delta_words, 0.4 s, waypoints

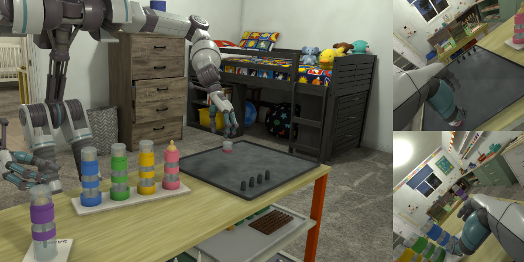R -408 406 942, 97 25 7, 7 0 -100, 73, tips 21 11 153, 30 105 155, 6 104 154. L 118 399 1436, 0 100 0, -65 0 76, 58, tips 21 -18 153, 30 -97 155, 6 -97 154. Base. Camera 509, 1 27 96, 100 -4 0

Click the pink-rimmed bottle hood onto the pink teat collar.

R right 0 open 1t500500500i500501500m500500500 L right 35 down 23 away 53 ccw 2 open 1t500500500i500500500m500500500 B500500500
